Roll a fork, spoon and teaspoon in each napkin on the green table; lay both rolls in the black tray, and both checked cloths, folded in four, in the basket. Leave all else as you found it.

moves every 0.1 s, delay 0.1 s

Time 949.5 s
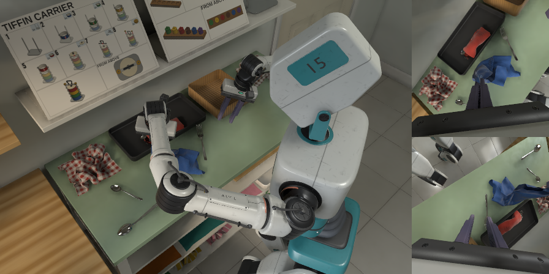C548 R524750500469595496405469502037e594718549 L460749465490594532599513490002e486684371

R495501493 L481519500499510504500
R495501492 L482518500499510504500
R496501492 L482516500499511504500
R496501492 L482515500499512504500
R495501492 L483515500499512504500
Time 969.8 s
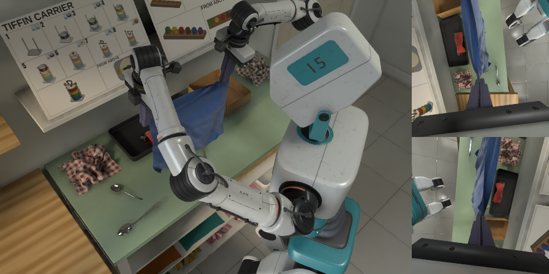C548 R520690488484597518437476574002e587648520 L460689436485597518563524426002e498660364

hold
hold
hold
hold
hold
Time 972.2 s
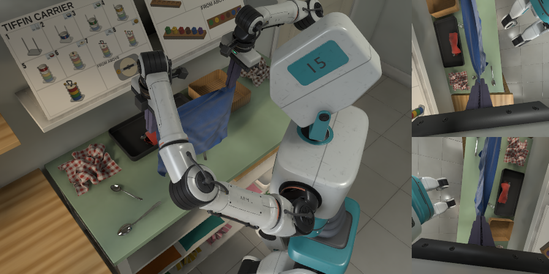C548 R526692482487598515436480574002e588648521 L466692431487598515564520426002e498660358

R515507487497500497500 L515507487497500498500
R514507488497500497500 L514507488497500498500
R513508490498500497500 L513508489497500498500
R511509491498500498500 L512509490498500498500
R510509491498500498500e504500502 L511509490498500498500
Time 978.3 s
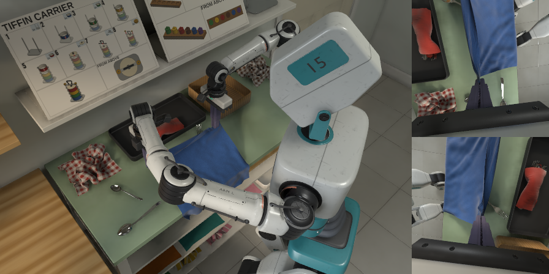C548 R515760501500600500435500576002e579678538 L455760450499600500565500424002e486689381

R500501501 L499501501
R499502502 L498502502
R497503504501500501500 L496503503501500501500
R495504505 L495504504
R494505507502500501500 L494505506501500501500
R493506508502500501500 L492506508502500502500
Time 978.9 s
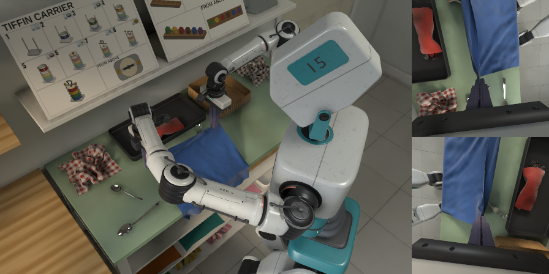C548 R514761503499600501435499576002e578679539 L454761451499600501565502424002e486690382

R493506508502500502500 L491506508502500503500
R493506508503500502500 L492506507502500502500
R493506508 L492506507502500502500
R492506508502500501500 L492505507502500502500
R493505508503500502500 L492505507502500502500
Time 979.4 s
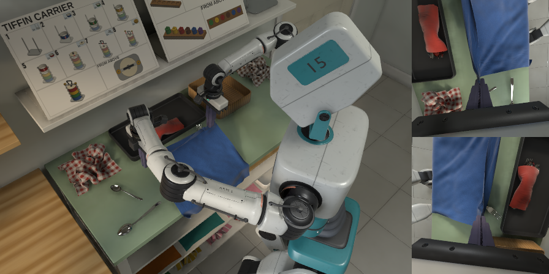C548 R510764507496600505435494575002e577680538 L449764455496600505565506424002e487693385

R494504508503500502500 L492505507502500502500
R494504507502500502500 L493505507502500502500
R493505507502500502500 L493504507502500502500
R494504507 L494503506501500502500
R496503505502500501500 L495503504501500502500
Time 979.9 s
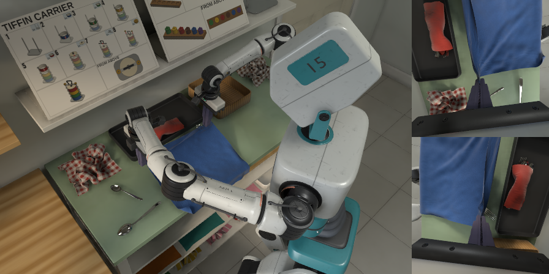C548 R506767511492599509435488575002e576681538 L446767459493599509565511425002e487695388

R497502504 L496502503
R498501502501500501500 L497501501501500501500
hold
R500500501
L500500500
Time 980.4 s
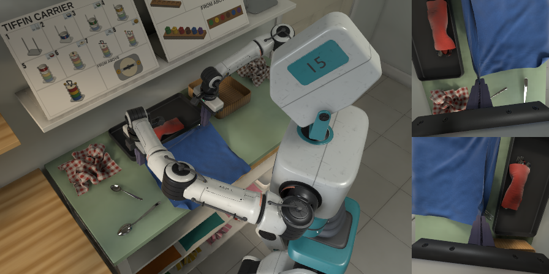C548 R504768513491599511435486575002e575682538 L444768461491599511565514425002e487696388

hold
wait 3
R501499499 L500499499
R502497498 L501497498
R504495497 L503494496
R505493496 L505492495
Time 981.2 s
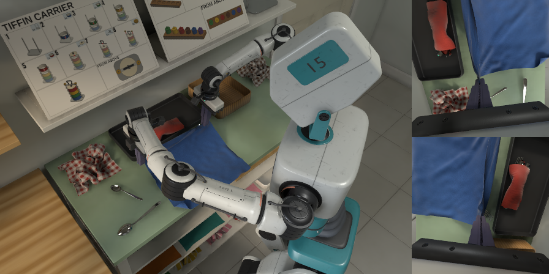C548 R504767512491599511435486575002e575681538 L444767460491599510565514425002e487695388

R507491494 L506491494
R507489493 L506490492
R508489493 L507489492e500488488
R509491492e504491498 L508490492
R509492492501500500500 L509492491500500500500
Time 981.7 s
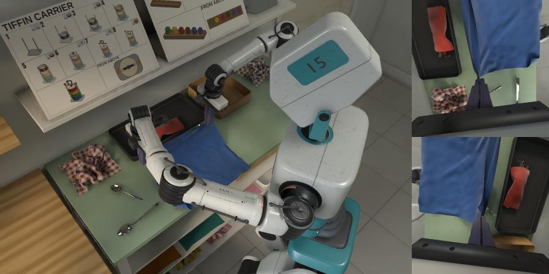C548 R508762508490599511435486575002e578679538 L448762457490599511565514425002e486691382

R509493491 L509493490
R509494490501500500500 L509493490501500501500
R510495491501500500500 L510494490
R510495491501500501500 L510495489501500501500
R510496490501500501500 L509496489
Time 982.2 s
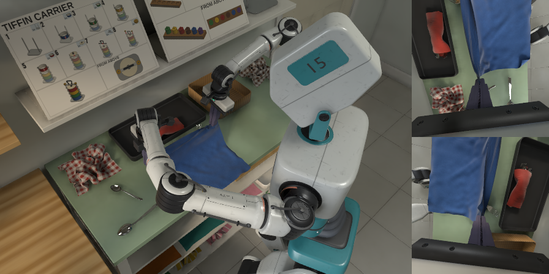C548 R513758503489599512435484574002e580675538 L453758452489599512564516425002e486687374

R510499490502500501500 L509499490501500501500
R510501491 L509501490501500501500
R509503491502500501500 L509503490502500501500
R509505491502500501500 L509505490502500501500
R509507491502500501500 L509507490502500502500
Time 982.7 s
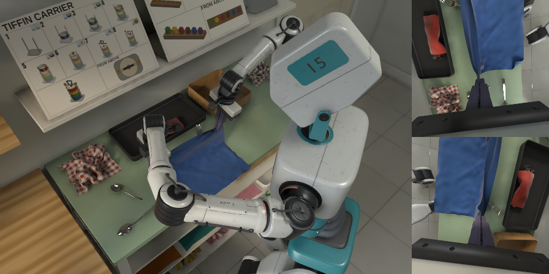C548 R518759498487598515436480574002e580673537 L458759446487598515564520426002e486686364

R509507491502500501500 L509507490502500502500
R509507491502500501500 L508507490502500502500
R509507491502500502500 L508507490
R509508491502500502500e495495495 L508507491502500502500
R509508492502500501500 L508508491502500502500
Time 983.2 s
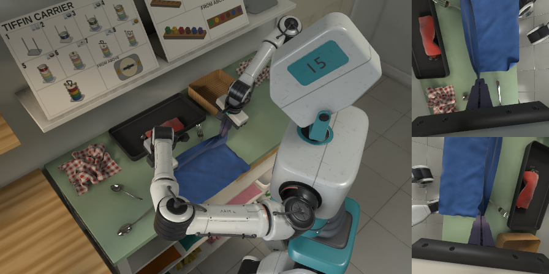C548 R523762493483597519436475573002e579672536 L463762441484597518563525427002e486687356

R509508492502500501500 L508509491502500502500
R508510492503500502500 L508510492502500502500
R508510492503500502500 L507510492502500502500
R508510492502501501500 L507510491502500502500
R508510493502501501500 L507510492502500502500
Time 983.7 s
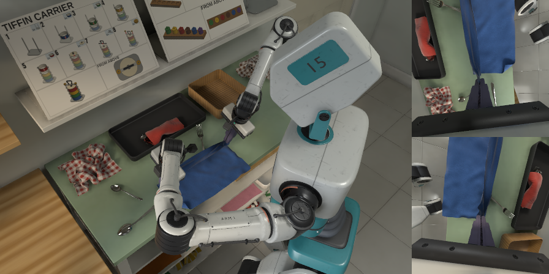C548 R527767488480595523437470572002e574671532 L467767436480595523562530428002e487689348

R508510493502500502500 L507510492502500502500
R508510493502500502500 L507510492502500502500
R508510493503500502500 L507510492502500502500
R507509493 L506510492502500502500
R507509493502500501500 L506510493502500502500e503502491
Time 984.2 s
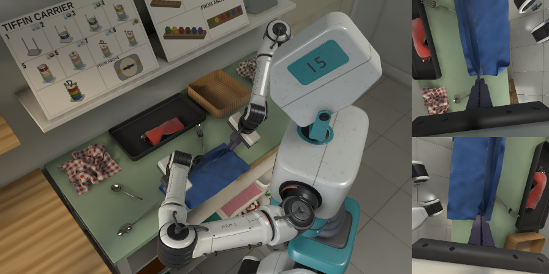C548 R532773484477593527439464570002e568672528 L471773432476593527561536429002e488692342

R506509494502500502500 L505509493502500502500
R506509495503500502500 L505508494502500502500
R506509495503500502500e486501487 L505509494502500502500
R506510494 L505510493502500502500
R506509494502500501500 L506509493502500502500
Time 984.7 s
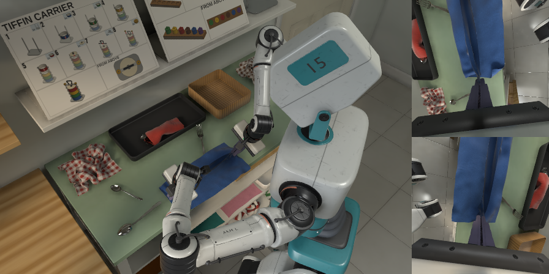C548 R534778481473591531440459569002e561674522 L474778429473591531559541430002e490694336

R506509494502500501500 L505508494
R506508495502500502500 L504508494501500501500
R506507496502501502500 L504508495502500501500
R505506496502501501500 L504507495502500502500
R504506496502500500500 L504506495
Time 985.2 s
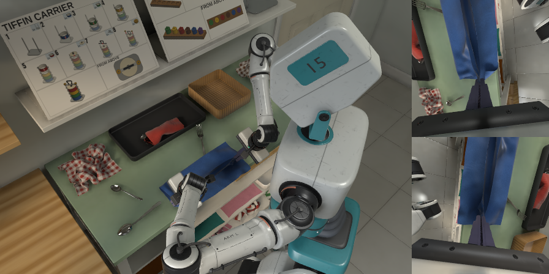C548 R538782477470589534442455568002e554678516 L477782426471589534558545432002e491698332

R503506496 L503505496501499501500
R503505497501500501500 L502504496
R503503498 L501503497500500501500
L501502498
R501501500
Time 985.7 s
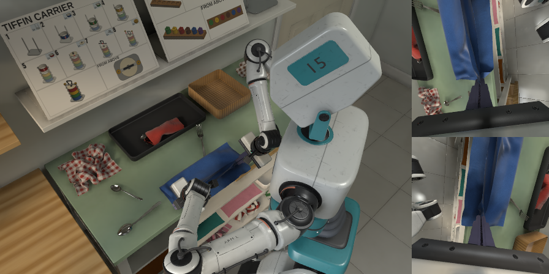C548 R539785476469588535442453567002e550681512 L479785424469588535557547433002e492700329

hold
hold
hold
R501500499501500500500 L500500499501500501500
R502501498 L501501498
R503501496502501501500 L503502496501500501500
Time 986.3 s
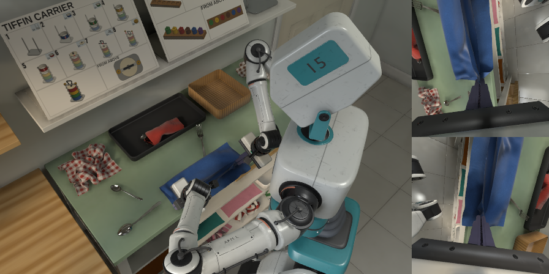C548 R539785475469588535442453566002e549681511 L479785424469588536557547433002e493701329

R503502496502501501500 L504502496502500501500
R503502496502500501500 L503502496502500501500
R502501497 L502501497501500501500
L501501498500500501500
hold
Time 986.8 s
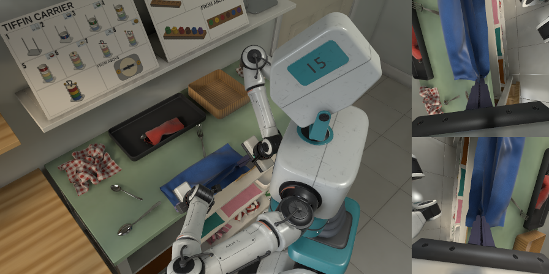C548 R541786473468587538443450565002e546683506 L480786422468587538556550434002e495702326

L500500500
hold
R500500500500500500510 L500500500500500500510
R500500500500500500505 L500500499500500500505
R501499500500500500511 L500499499500500500512
L501498499
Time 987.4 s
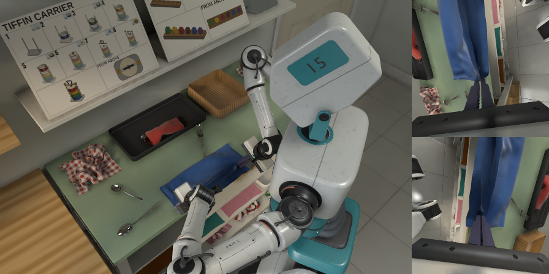C548 R541786473468587538443450565002e546683506 L480786421467587538556550434012e495702325

R501498499500500500520 L502498499499500500510
R501498498499500499500 L501498499499500499500
R501497498498500499523 L501497499499500499522
R502495498498500498500 L501495498498500498500
R503493498497500497500 L502493497497500497500
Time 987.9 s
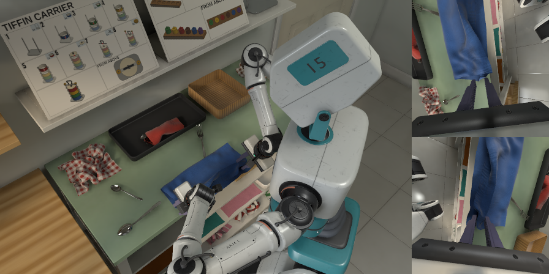C548 R541784472469588536442452566025e547682507 L481785421469588536557548433026e495702325

R503492498497500497500 L501492497496500497500
R503492498496500497503 L501491497496500497500e499488504
R502490498496500496500e512489513 L501490496495500496500
R503488499495500496500 L501488497495500496503
R502485499494500495500 L499485498495499495500
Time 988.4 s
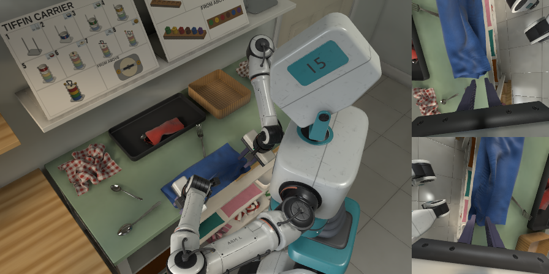C548 R543779471475592530439461569028e552678514 L482779419474592529560539430026e494696327

R502483500494500494500 L499483498494499494500
R501480502494500494500 L497480498493500494500
R501480503493500494503 L497480498492500494504
R500480503493500494500 L497480499493500494500
R501481502493500494500 L497480499493500495500
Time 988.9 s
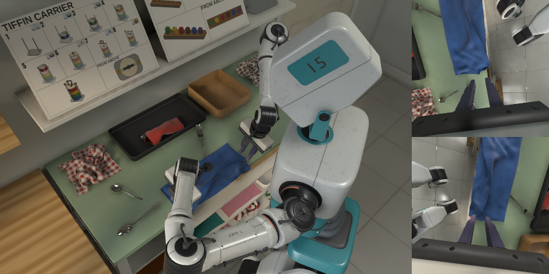C548 R544769472485597518436477573028e565673526 L481769418485597517564523426030e493689332

R501484501495500496500 L498484499495500496500
R501490501497501497500 L499490500497500497500
R500496500 L499496499498500498500
R499499500
hold
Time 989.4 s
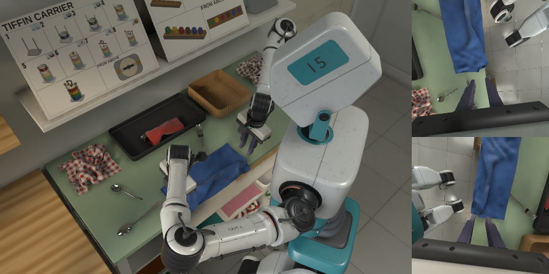C548 R544763472491599511435486575031e573673533 L480763417491599510565514425030e492685336

hold
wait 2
R499501499500497500500 L499500501
R497502498500494499500 L498500501
R494503497500490498500 L496500501499500501500
R493504496500486498500e495502497 L495500501
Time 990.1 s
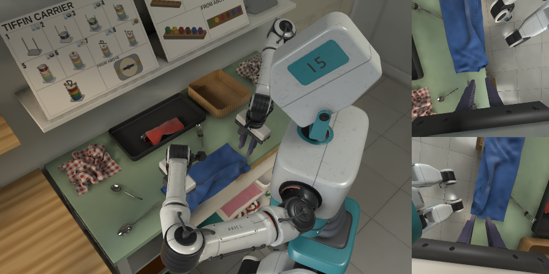C548 R543764472491599510431486571031e572673533 L479763418491599510565514425030e492685336

R491505495500484498500 L493501501498500501500
R491505494500483498500 L492501501498500501500
R491505494500483498500 L492501501498500501500
R491505494500483498500 L492500501498500501503
R490505494500483498500 L492500502
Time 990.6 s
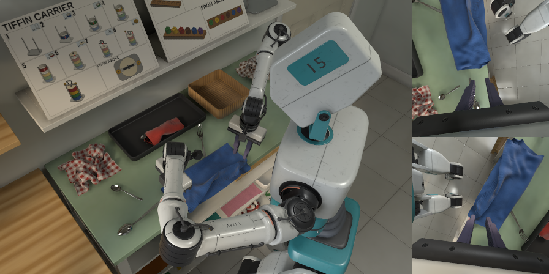C548 R538766469493599508412490546031e568676531 L475763418489599507564512425030e491685340

R490505494500483498500 L492500502499500501500
R490504495499483498500 L492500502498500502500
R491505495499483498500 L493500501498500502500
R491505494500483499500 L493501501498500501500
R491505494500483499500 L492501501498500501500
